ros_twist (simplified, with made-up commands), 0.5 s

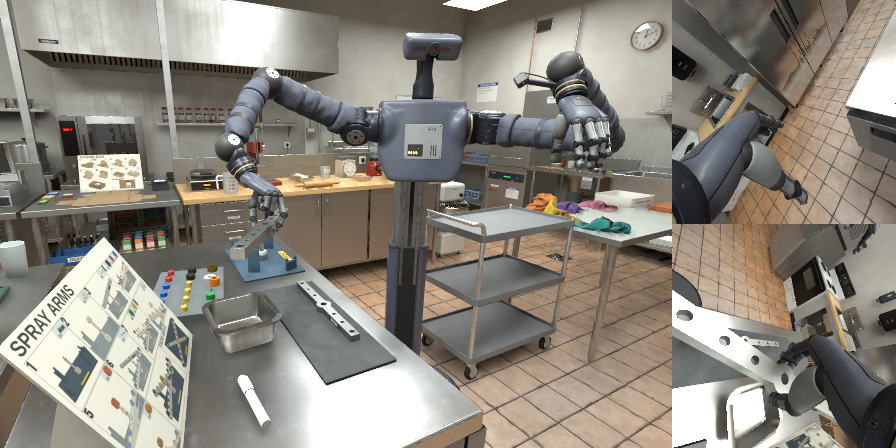R 498 -441 1145, 24 -2 -97, 12 99 0, 38, tips 14 16 124, 24 69 125, 5 69 125, -10 43 56, -22 42 51. L 564 236 1326, 0 0 -100, -100 0 0, 96, tips 15 12 123, 21 -106 124, 4 -106 125, -13 -107 122, -28 -104 102. Base. Camera 1385 -203 1392, -96 -7 -26, -7 100 1

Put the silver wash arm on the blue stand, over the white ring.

right_twist: {linear: {x: -0.081, y: -0.130, z: 0.000}, angular: {x: 0.00, y: 0.00, z: -0.71}}
right_gripper: {position: 0.023}
right_thumb: {thumb_x: 0.000, thumb_y: 0.000, thumb_z: 0.000}
right_index: {index_x: 0.000, index_y: 0.000, index_z: 0.000}
right_middle: {middle_x: 0.000, middle_y: 0.000, middle_z: 0.000}
right_ring: {ring_x: 0.000, ring_y: 0.000, ring_z: 0.000}
right_little: {little_x: 0.000, little_y: 0.000, little_z: 0.000}
left_twist: {linear: {x: 0.000, y: 0.000, z: 0.001}, angular: {x: 0.00, y: 0.00, z: 0.00}}
left_gripper: {position: 0.096}
left_thumb: {thumb_x: 0.000, thumb_y: 0.000, thumb_z: 0.000}
left_index: {index_x: 0.000, index_y: 0.000, index_z: 0.000}
left_middle: {middle_x: 0.000, middle_y: 0.000, middle_z: 0.000}
left_ring: {ring_x: 0.000, ring_y: 0.000, ring_z: 0.000}
left_little: {little_x: 0.000, little_y: 0.000, little_z: 0.000}
cmd_vel: {linear: {x: 0.000, y: 0.000}, angular: {z: 0.000}}
